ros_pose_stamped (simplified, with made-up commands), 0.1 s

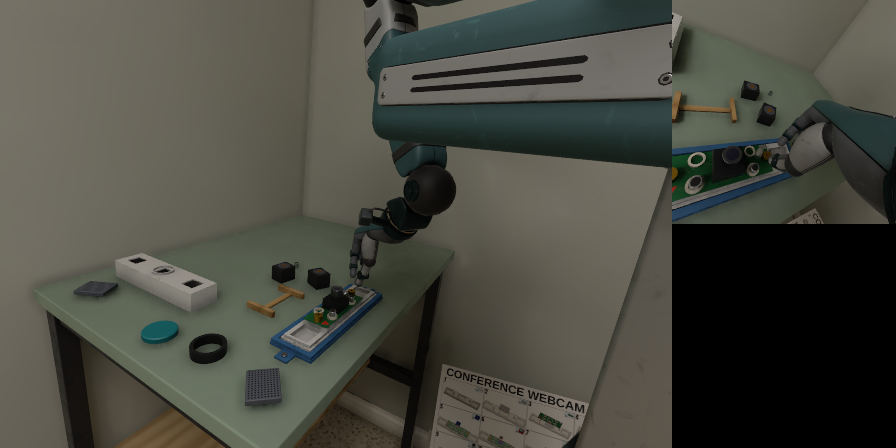R 370 -2 866, 12 16 -98, 95 -31 6, 8, tips 15 30 124, 15 63 125, 7 43 75. Base. Camera -107 387 1133, 79 -55 -26, -55 -83 8
pose: {position: {x: 0.3702, y: -0.0024, z: 0.8659}, orientation: {x: -0.803, y: -0.587, z: -0.095, w: 0.031}}
gripper: {position: 0.0077}
thumb: {thumb_x: 0.0150, thumb_y: 0.0304, thumb_z: 0.1241}
index: {index_x: 0.0153, index_y: 0.0627, index_z: 0.1251}
middle: {middle_x: 0.0065, middle_y: 0.0435, middle_z: 0.0746}
base: {forward: 0.0000, left: 0.0000, turn_left: 0.000}

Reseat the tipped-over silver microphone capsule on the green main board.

pose: {position: {x: 0.3713, y: 0.0010, z: 0.8634}, orientation: {x: -0.803, y: -0.588, z: -0.096, w: 0.032}}
gripper: {position: 0.0078}
thumb: {thumb_x: 0.0151, thumb_y: 0.0308, thumb_z: 0.1238}
index: {index_x: 0.0152, index_y: 0.0626, index_z: 0.1252}
middle: {middle_x: 0.0065, middle_y: 0.0434, middle_z: 0.0746}
